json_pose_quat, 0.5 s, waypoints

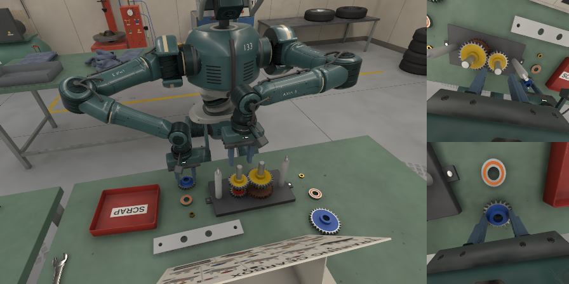R 306 -219 829, 0 -1 -100, 1 -100 1, 47. L 406 -47 975, 0 -2 -100, 0 -100 2, 47. Base. Camera 873 -216 1443, -77 14 -62, 21 98 -3
{"right": {"position": [0.306, -0.219, 0.829], "rotation": [0.003, 1.000, 0.005, 0.000], "gripper": 0.047}, "left": {"position": [0.406, -0.047, 0.975], "rotation": [0.009, 1.000, 0.000, -0.002], "gripper": 0.047}, "base": [0.000, 0.000, 0.000]}

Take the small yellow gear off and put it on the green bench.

{"right": {"rotation": [0.003, 1.000, 0.004, -0.001]}, "left": {"position": [0.405, -0.047, 0.899], "rotation": [0.010, 1.000, 0.000, -0.002]}}
